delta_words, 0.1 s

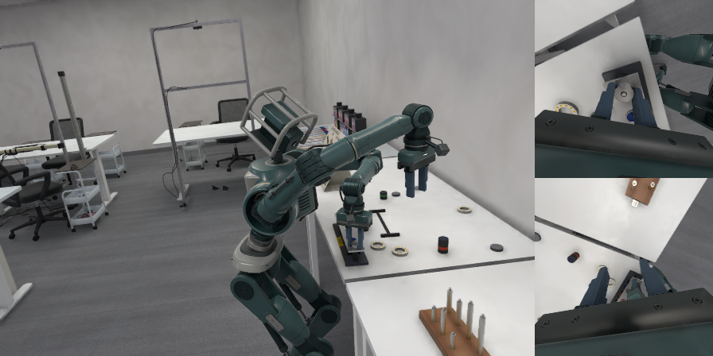R 374 419 1006, 1 100 1, -79 1 -62, 49. L 232 668 1179, 0 100 0, -84 0 54, 27. Base. Camera 747, -3 32 95, 99 11 0

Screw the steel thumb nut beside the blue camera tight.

R right 0 L right 0 cw 25 close 5
